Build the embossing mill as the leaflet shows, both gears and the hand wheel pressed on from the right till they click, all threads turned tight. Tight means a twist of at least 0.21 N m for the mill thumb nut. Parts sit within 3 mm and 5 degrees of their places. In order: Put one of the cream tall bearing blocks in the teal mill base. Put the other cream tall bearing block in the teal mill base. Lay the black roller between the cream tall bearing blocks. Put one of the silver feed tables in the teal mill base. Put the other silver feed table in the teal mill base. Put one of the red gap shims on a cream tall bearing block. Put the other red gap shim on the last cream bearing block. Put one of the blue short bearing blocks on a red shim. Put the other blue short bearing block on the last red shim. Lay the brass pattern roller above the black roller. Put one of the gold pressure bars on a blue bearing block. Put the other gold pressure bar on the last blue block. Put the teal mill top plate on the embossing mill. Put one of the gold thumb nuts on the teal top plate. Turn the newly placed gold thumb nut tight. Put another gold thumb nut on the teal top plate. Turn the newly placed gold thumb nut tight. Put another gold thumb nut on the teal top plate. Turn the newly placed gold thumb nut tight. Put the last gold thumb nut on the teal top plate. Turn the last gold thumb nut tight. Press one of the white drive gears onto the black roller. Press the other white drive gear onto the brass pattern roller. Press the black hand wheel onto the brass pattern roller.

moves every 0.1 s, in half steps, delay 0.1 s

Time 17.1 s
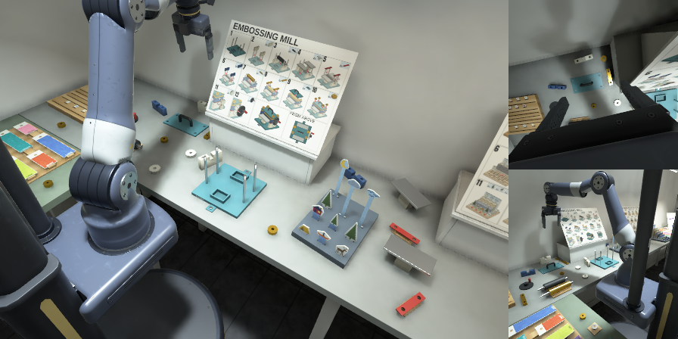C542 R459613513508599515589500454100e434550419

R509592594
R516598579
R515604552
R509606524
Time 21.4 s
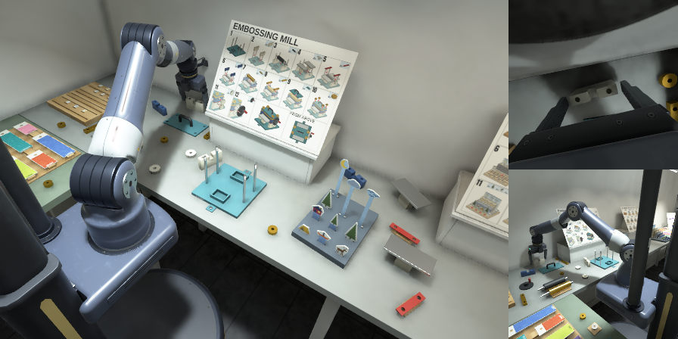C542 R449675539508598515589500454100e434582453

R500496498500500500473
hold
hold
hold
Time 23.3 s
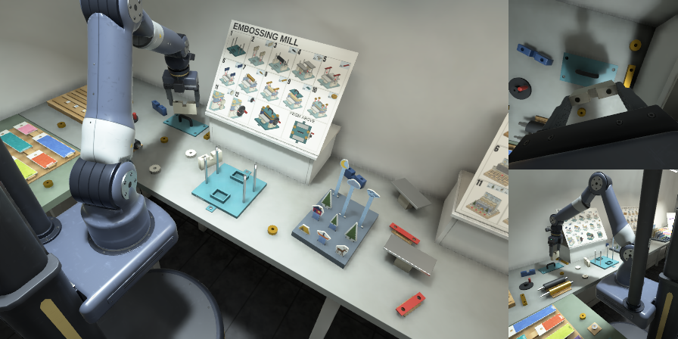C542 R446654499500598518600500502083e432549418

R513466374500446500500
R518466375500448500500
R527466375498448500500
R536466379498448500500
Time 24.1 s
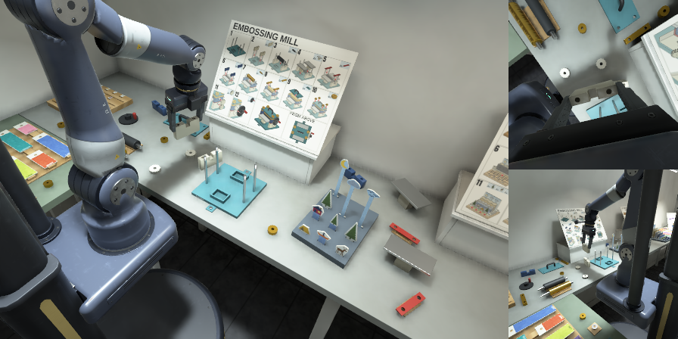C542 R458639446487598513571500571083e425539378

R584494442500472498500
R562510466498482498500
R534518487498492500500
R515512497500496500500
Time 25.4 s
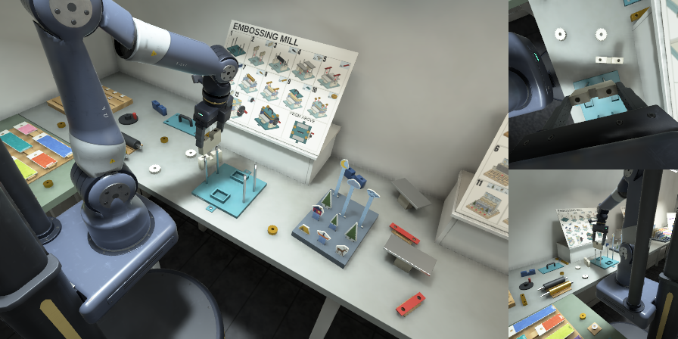C542 R476640433485598509553500585083e429539380

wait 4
R502504498
R505510497500502500500
R505514497
R502514498
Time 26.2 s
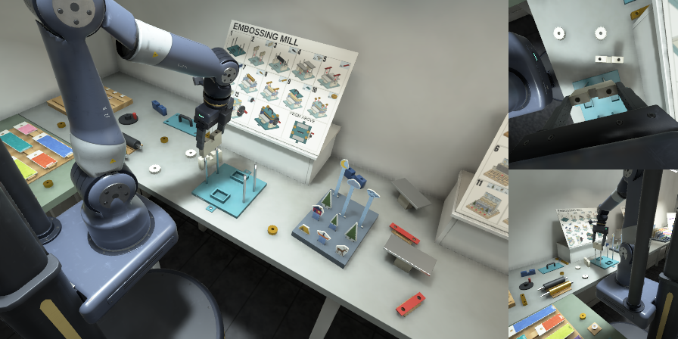C542 R476642432485598509554500584083e430539381

R500512498
R500512500
hold
hold
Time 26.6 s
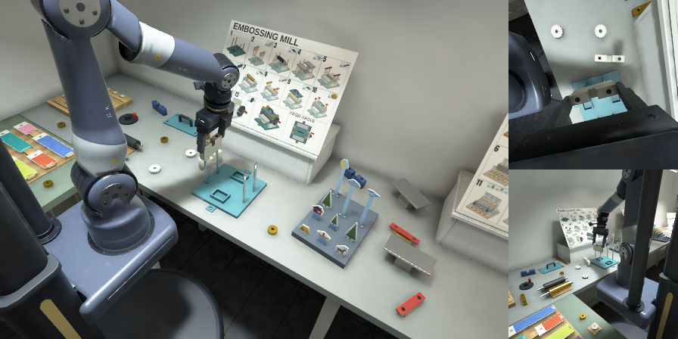C542 R477645432485598509554500584083e431539382

hold
R500508498
R500520498
R500538498
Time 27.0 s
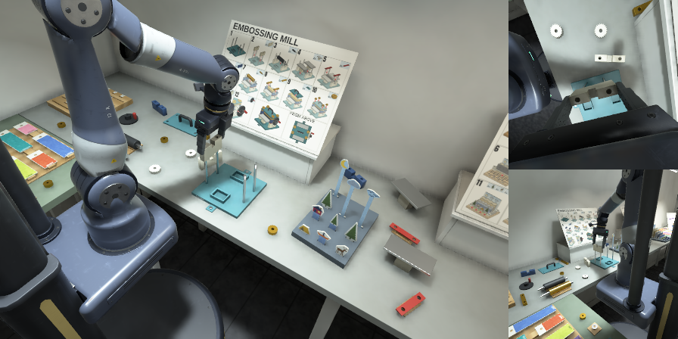C542 R477647432485598509554500584083e432539383

R500552500
R500562500
R500564498
R500562498
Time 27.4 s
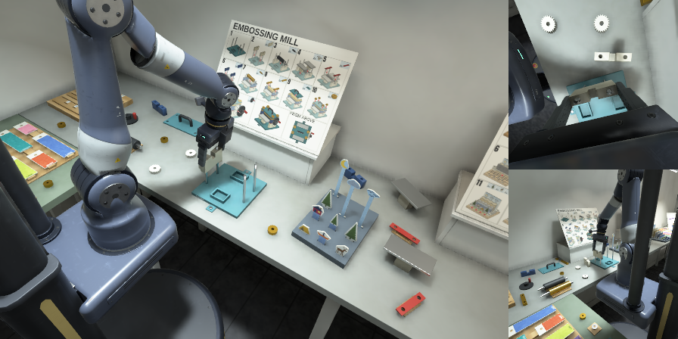C542 R476659432485598509554500584083e438541388

R500558498
R500542498
R500526498
hold
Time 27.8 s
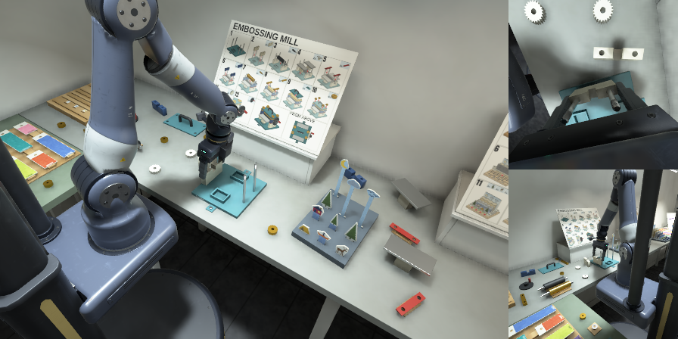C542 R476670432485598509554500584083e446543394

R500502500500500500510
hold
hold
hold
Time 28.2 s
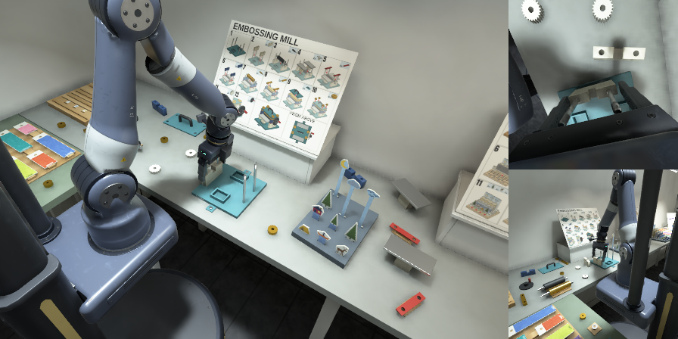C542 R476671432485598509554500584093e447544395

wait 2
R500482498
R500462498
R500430500
R500408502500502498500
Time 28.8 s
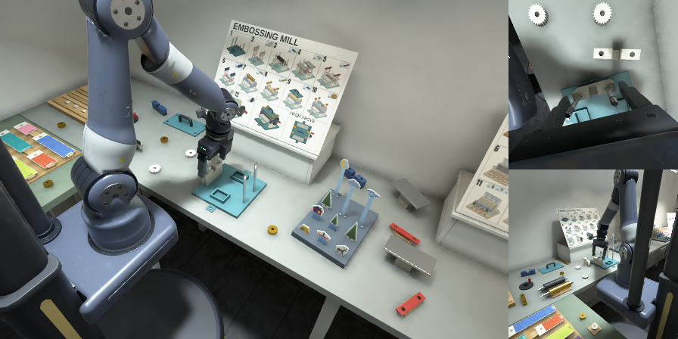C542 R476665432485598509554500584093e444543393

R498412510497508495500
R495436523493518492500
R490478555488532489500
R487520579485542485507
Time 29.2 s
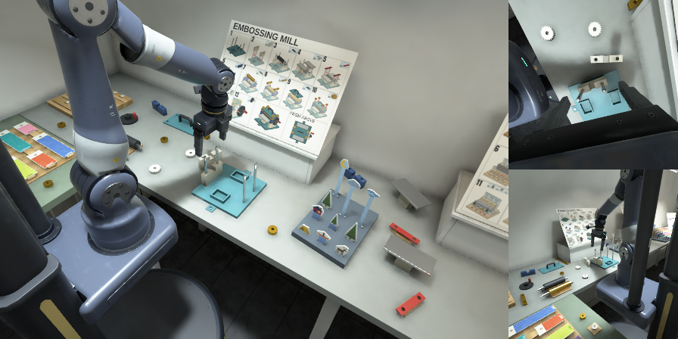C542 R476649436491599507563500578093e433539384

R487558579486534487500
R487578561491522492500
R493570533
R497548512
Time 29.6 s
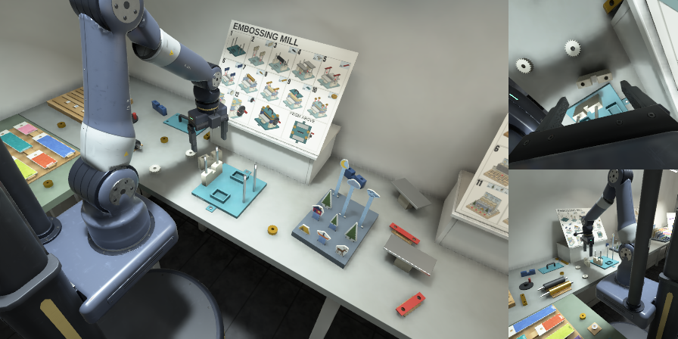C542 R473662451500600499578500562100e439543399

R500524500
hold
R500500498
hold
hold
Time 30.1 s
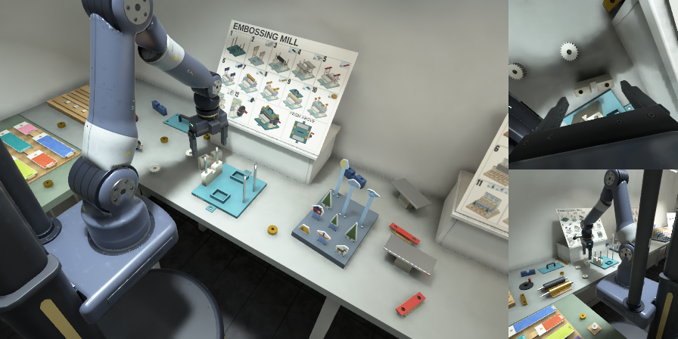C542 R473666452500600500578500562100e441545404

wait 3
R500506500
R500514500
R500526500
R502532500
R502528498
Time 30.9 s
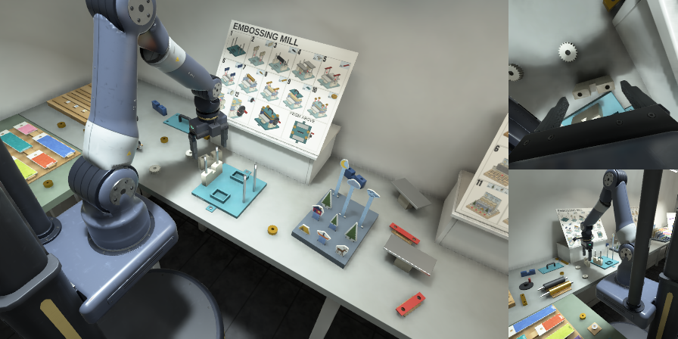C542 R473669452500600500578500562100e443546406

R500518498
R498510498
hold
hold
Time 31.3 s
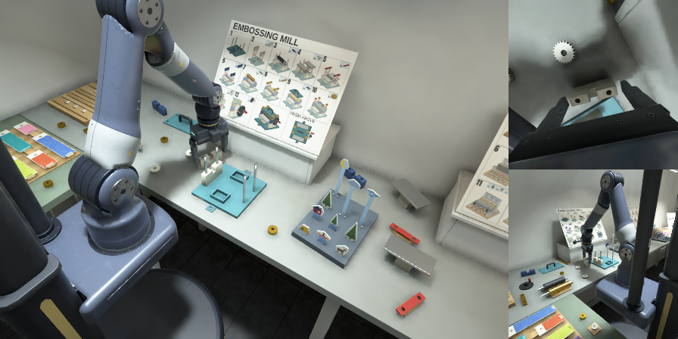C542 R473674452500600500578500562100e445548409

R500498500500500500473
hold
hold
hold
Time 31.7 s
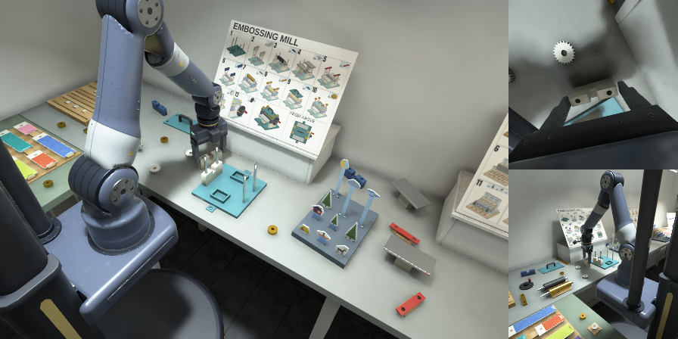C542 R473674452500600500578500562086e445548409

hold
hold
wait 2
R500484498
R500462498
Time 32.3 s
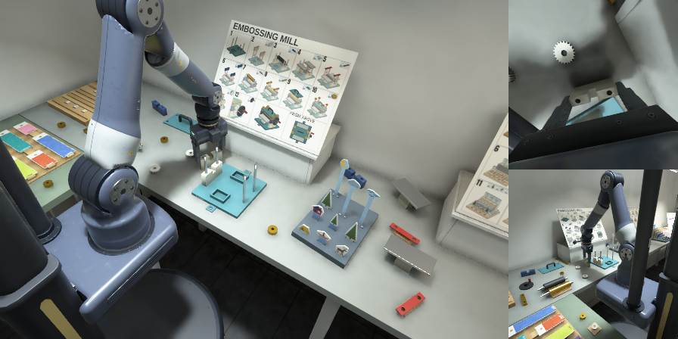C542 R473674452500600500578500562083e445548409

R500430498
R500404498
R500396498
R503404495
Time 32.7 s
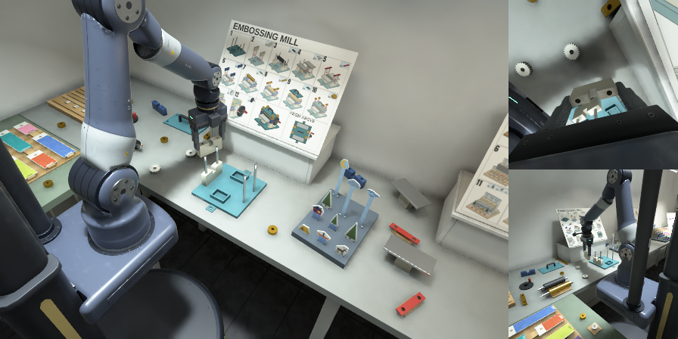C542 R473657452500600500578500562083e439543400

R519420477500496500500
R538438455500490500500
R560452429500482500500
R576464410500476500500
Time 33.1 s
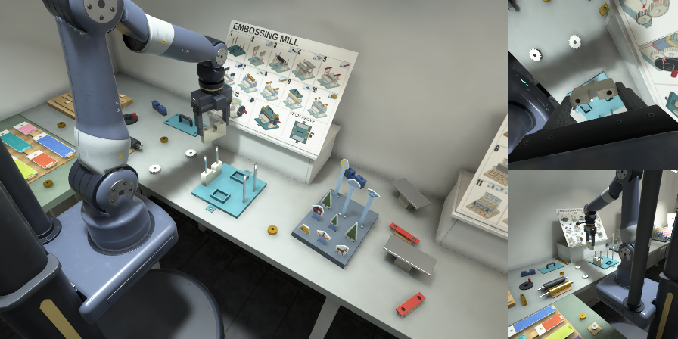C542 R479641445500600500575500567083e433540389

R585476400500474498500
R585488398500474498500
R579498406498478498500
R571508415498482500500
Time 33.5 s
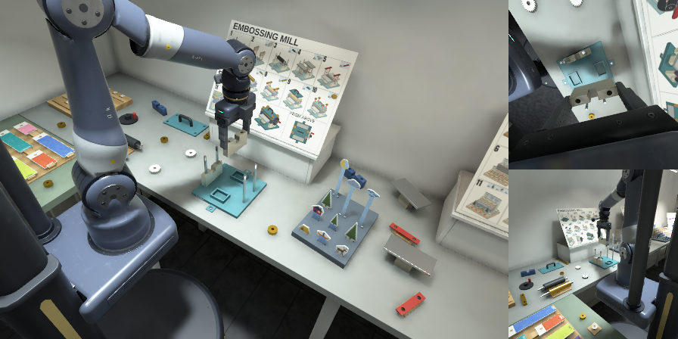C542 R497637424500600501561499579083e433539382

R549516441498488500500
R527518469498494498500
R513512486
R503504495500498500500
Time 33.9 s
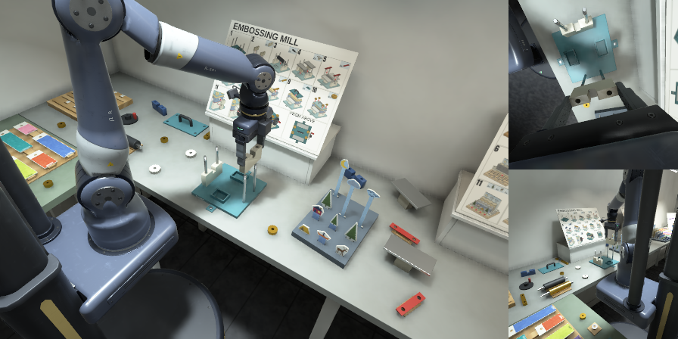C542 R506640413500600500554500584083e438540382

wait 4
R500498500
hold
hold
R500506500
R498512502
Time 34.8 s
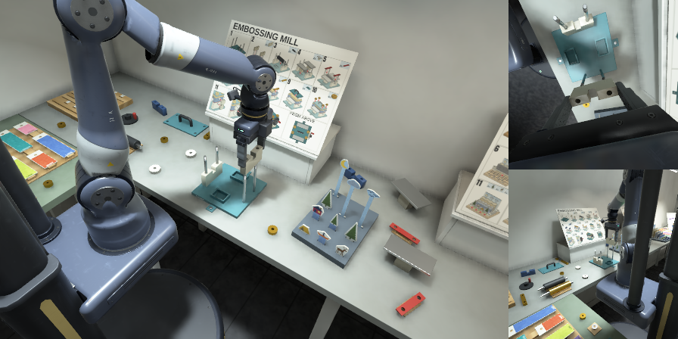C542 R506640413500600500554500584083e438540382

R498514502
R500514500
R500514498
R500512498
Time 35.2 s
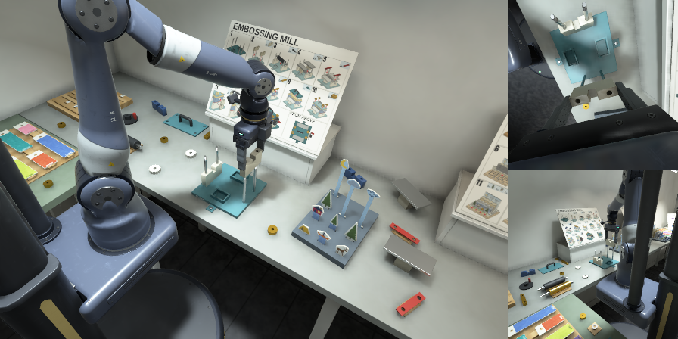C542 R506643413500600500554500584083e440540383

R500508500
hold
hold
hold
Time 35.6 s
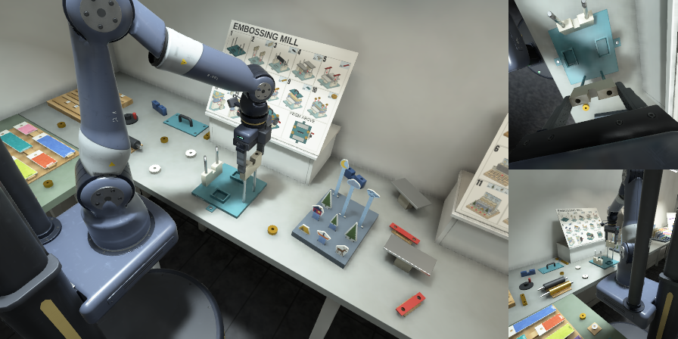C542 R506645413500600500554500584083e441541384

R500506500
R500518500
R500538500
R500554500
R500580498498500502500
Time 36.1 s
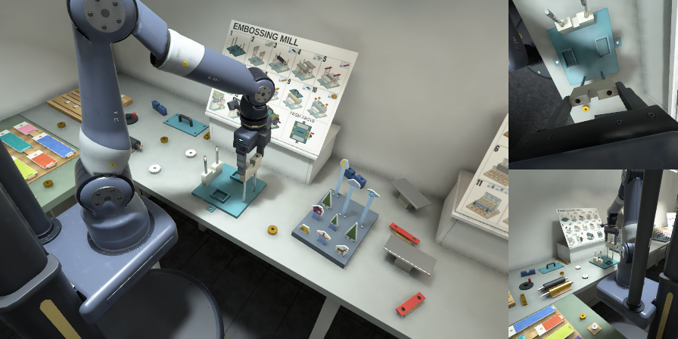C542 R506648413500600500554500584083e442541384

R500570498
R500562500
R500556498
R500542498
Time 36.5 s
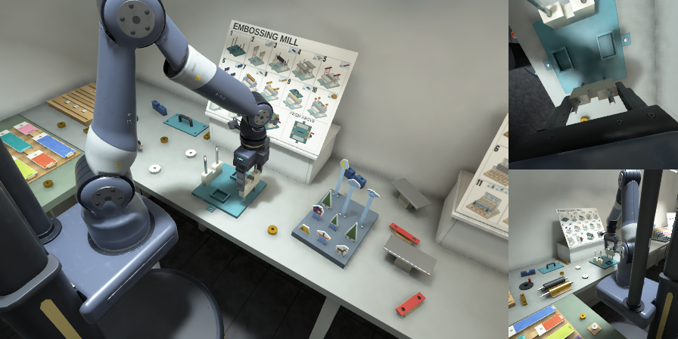C542 R506664413499600499554501584083e453544389

R500524500
R500510498
R500504498500500500510
hold
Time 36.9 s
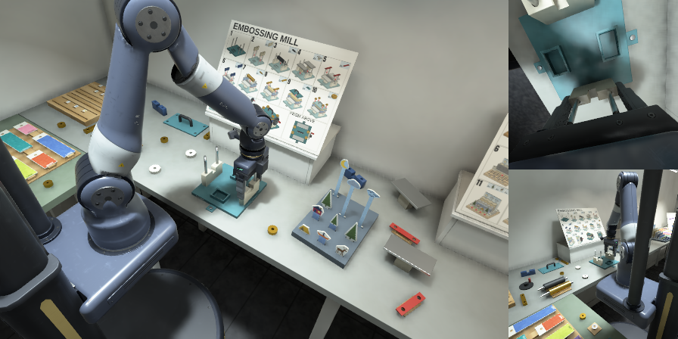C542 R506671413499600499554501584083e457547391

hold
hold
hold
hold
R500484500
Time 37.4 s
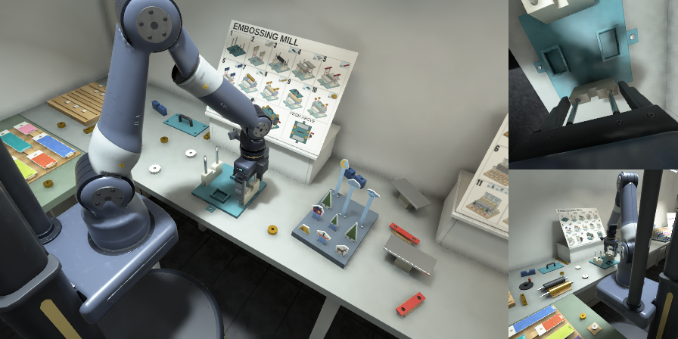C542 R506671413499600499554501584093e457547391

R498464500
R498434500
R498410502
R486406507
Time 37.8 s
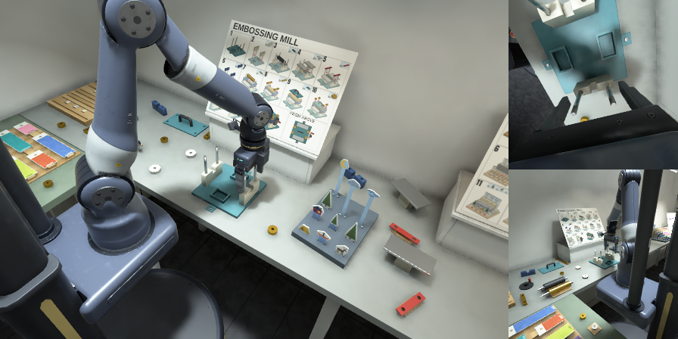C542 R506660413499600499554501584093e452544389

R468418518500500500460
R437440536500500500460
R407462552500500500460
R391482559500500502467
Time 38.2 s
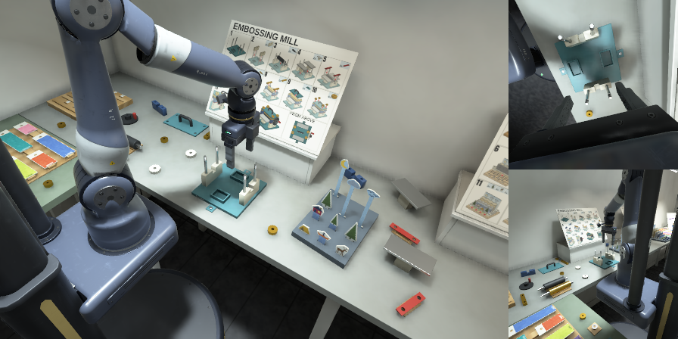C542 R496645419500600499554501584078e437540383

R387494562
R386504564
R386508564502502500500
R388512564
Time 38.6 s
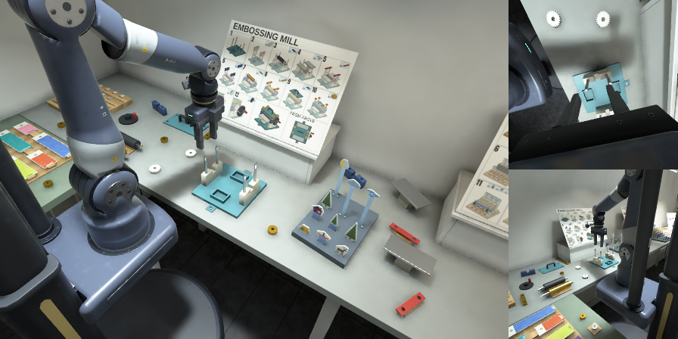C542 R471643433500600499554501584050e426539379

R386514564
R388518564
R388520564
R388522564
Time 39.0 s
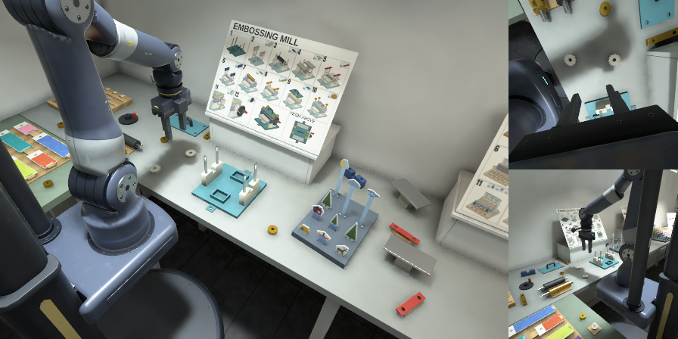C542 R446646447501600499555500584050e425539380

R386522566
R388524564
R390528564
R391534563
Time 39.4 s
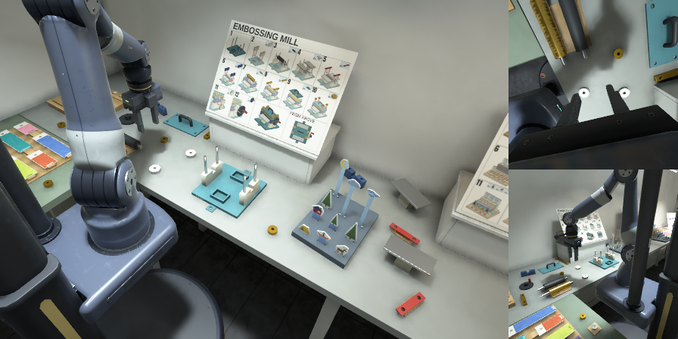C542 R422651461501600499555500584050e423540392

R393538561
R402546557
R421550546
R451544528
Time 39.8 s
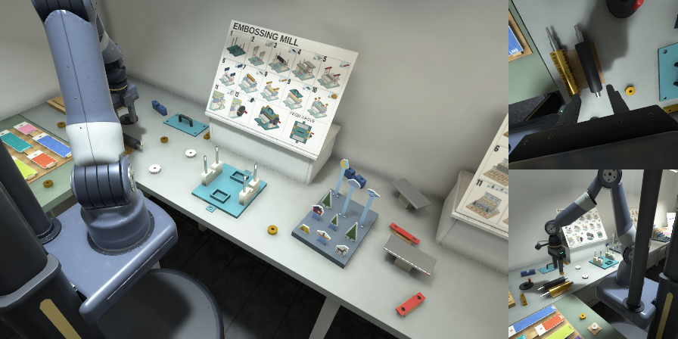C542 R399660473501600499555500584050e415545409

R477534513
R493520505
hold
hold
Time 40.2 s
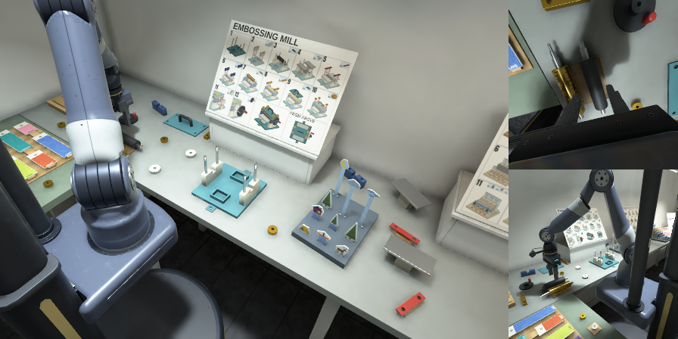C542 R394667476500600500555500584050e411549417

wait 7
R503498497
hold
hold
hold
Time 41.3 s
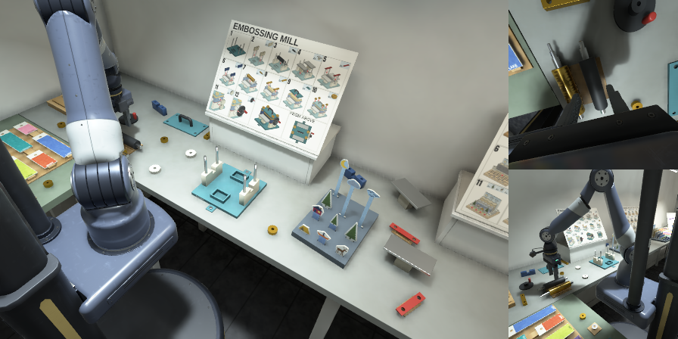C542 R394667476500600500555500584050e411549417

R500506498
R502514498
R504524501502500500500
R503534503
R502538500
